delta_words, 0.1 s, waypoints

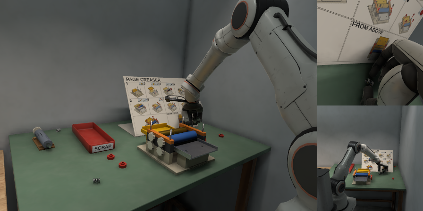R 183 335 983, 14 99 -1, 10 0 99, 12, tips 24 43 154, 25 90 157, 9 62 105, -14 57 94, -30 55 85. Base. Camera 335, 2 20 98, 100 -8 0

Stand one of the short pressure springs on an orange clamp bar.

R down 1 tipaway 0 close 8t500505500i500495500m500500499r500501500l500500500 B500500500
